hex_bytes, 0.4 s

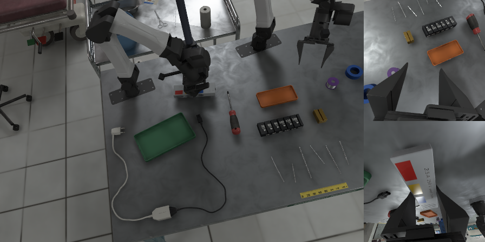R -60 981 692, 38 93 2, 4 -3 100, 50. L 382 890 714, -17 77 -62, -93 8 36, 75. Camera 1015, -10 87 49, 99 11 0

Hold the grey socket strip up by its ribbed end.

84E7FC8927FF80A80179F800800800800800800000
